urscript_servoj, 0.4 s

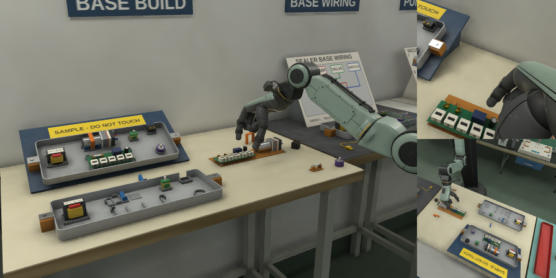R joints 11 13 107 5 -78 24, 672 -60 70, 19 29 -94, 88 -47 3, 50, tips 19 9 148, 19 103 150, 8 53 89, -13 48 80. Torso joints 661. Base. Camera 140 917 439, 54 -78 -31, -82 -57 -2
servoj([0.1929, 0.2233, 1.8739, 0.0794, -1.3532, 0.4273])
rq_move(144)
set_thumb([0.019, 0.009, 0.148])
set_index([0.019, 0.103, 0.150])
set_middle([0.008, 0.053, 0.089])
set_ring([-0.013, 0.048, 0.080])
set_torso([0.661])
set_base([0.000, 0.000, 0.0000])

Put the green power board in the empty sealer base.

servoj([0.1892, 0.2491, 1.8033, 0.0773, -1.3081, 0.4260])
rq_move(168)
set_thumb([0.019, 0.016, 0.148])
set_index([0.019, 0.096, 0.150])
set_ring([-0.014, 0.048, 0.079])
set_base([0.000, 0.000, -0.0002])
